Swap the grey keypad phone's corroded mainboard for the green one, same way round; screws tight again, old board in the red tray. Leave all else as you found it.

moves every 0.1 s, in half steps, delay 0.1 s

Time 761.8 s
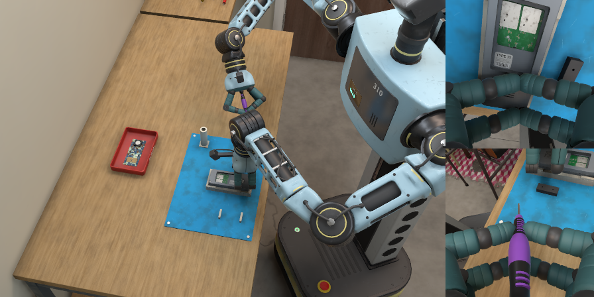C552 R514765484523566429403512481003t518490607i519509608m481505609r481496609e548708580 L512781442499600500497500600000t519505607i519494607m481495606r481505607e557736381

Ri508485486
Ri508485486 L504514498
Ri508485486 L504512498
Ri508485486 L504510498
Ri508485486 L504508498
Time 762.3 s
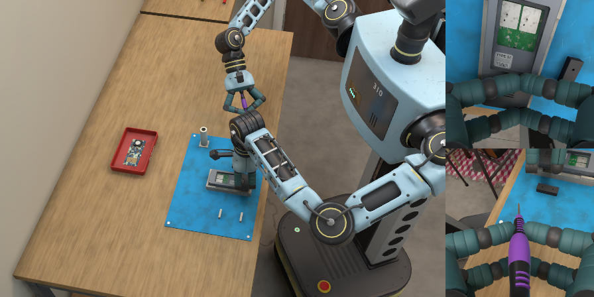C552 R514765484523566429403513481003t518490607i519509608m481505609r481496609e548708580 L512781442499600500497500600000t519505607i519494607m481495607r481505607e557736381

Ri508485486 L504506498
Ri508485486
Ri508485486 L502504498
Ri508485486
Ri508485486
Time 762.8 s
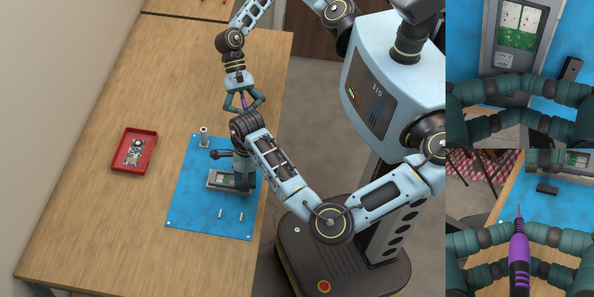C552 R514765484523566429403513481003t518490607i519509608m481505609r481496609e548708580 L512781442500600500497500600000t519506608i519494608m481495607r481505607e557736381

Ri508485486
Ri508485486
Ri508485486
Ri508485486
Ri508485486
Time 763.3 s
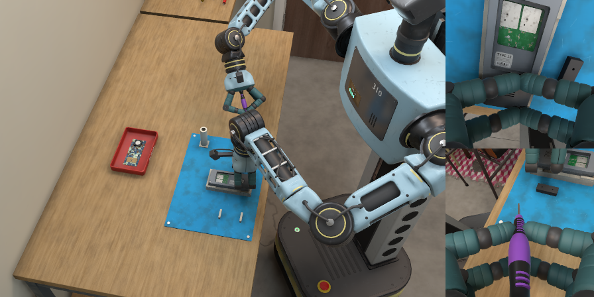C552 R514765484523566429403513481003t518490607i519509608m481505609r481496609e548708580 L512780442500600500497500600000t519506608i519494608m481495608r481506607e557736381

Ri508485486
Ri508485486
Ri508485486
Ri508485486
Ri508485486
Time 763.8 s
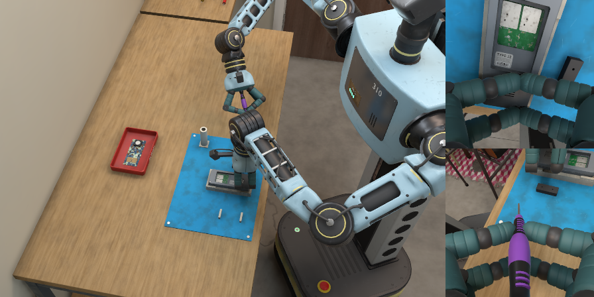C552 R514765484523566429403513481003t518490607i519509608m481505609r481496609e548708580 L512780442500600500497500600000t519506608i519494608m481495608r481505607e557736381

Ri508485486
Ri508485486
Ri508485486
Ri508485486 L504506500500502500500
Ri508485486 L502506500500504500500
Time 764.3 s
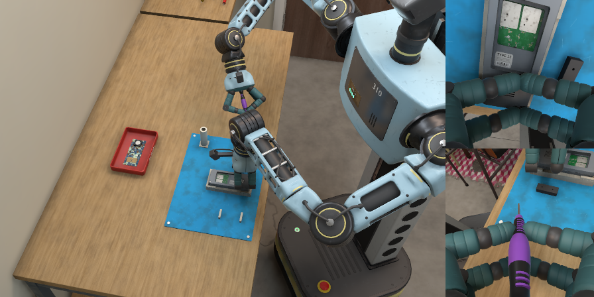C552 R514765484523566429403513481003t518490607i519509608m481505609r481496609e548708580 L512780442500600500497500600000t519506608i519494608m481495608r481505607e557736381

Ri508485486 L502506500500506498500
Ri508485486 L502506500500506498500
Ri508485486 L502506500500506498500
Ri508485486 L502506500500508500500
Ri508485486 L502506500500508500500
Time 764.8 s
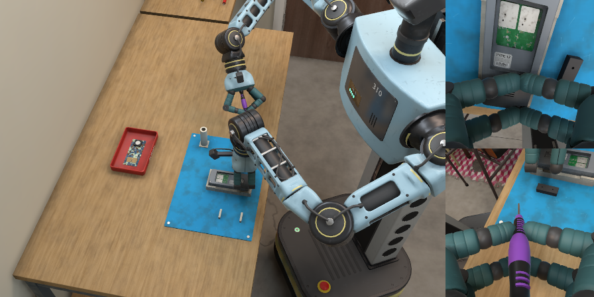C552 R514765484523566429403513481003t518490607i519509608m481505609r481496609e548708580 L512780442501600500500500600000t519506608i519494608m481495608r481506608e557735382

Ri508485486 L504506500500508500500
Ri508485486 L504506500500508500500
Ri508485486 L504506502500508500500
Ri508485486
Ri508485486
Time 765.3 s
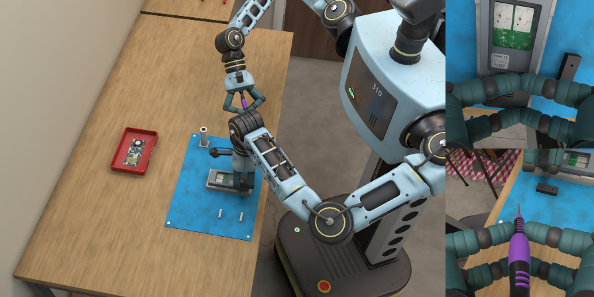C552 R514765484523566429403513481003t518490607i519509608m481505609r481496609e548708580 L512780443500600500505500600000t519506608i519494608m481495608r481506607e557735382

Ri508485486
Ri508485486 L502506500
Ri508485486
Ri508485486
Ri508485486
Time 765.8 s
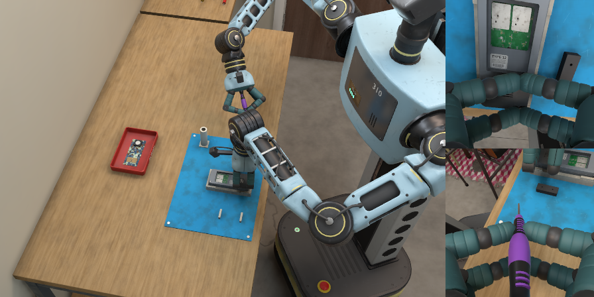C552 R514765484523566429403513481003t518490607i519509608m481505609r481496609e548708580 L512780443500600500506500600000t519506608i519494608m481495608r481505607e557735382

Ri508485486
Ri508485486
Ri508485486
Ri508485486
Ri508485486 L504504500
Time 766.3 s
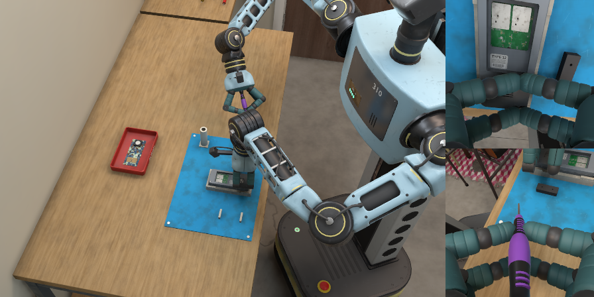C552 R514765484523566429403513481003t518490607i519509608m481505609r481496609e548708580 L512780443500600500506500600000t519506608i519494608m481495608r481505607e557735382

Ri508485486 L504502500
Ri508485486 L504498500i500503499m500502499r500498500
Ri508485486 L504494500t500501500i500500499m500499500r500501500
Ri508485486 L502492500t500503501i500497501m500496501r500504501
Ri508485486 L502494500500500502500t500504501i500496501m500495501
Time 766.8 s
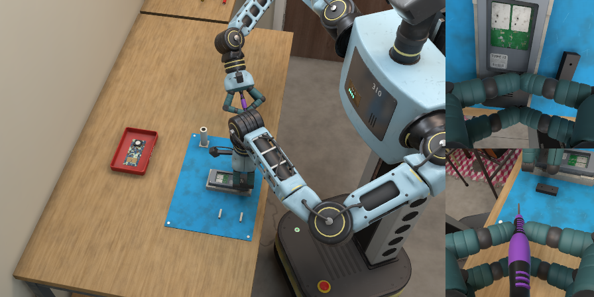C552 R514765484523566429403513481003t518490607i519509608m481505609r481496609e548708580 L512780443501600500506500600000t519507609i519493608m481494608r481506608e557735382

Ri508485486 Lr500503501
Ri508485486 Li500498500m500498500
Ri508485486
Ri508485486
Ri508485486
Ri508485486
Ri508485486
Ri508485486
Ri508485486
Ri508485486 L502500498
Ri508485486 L502502498
Ri508485486 L502504498
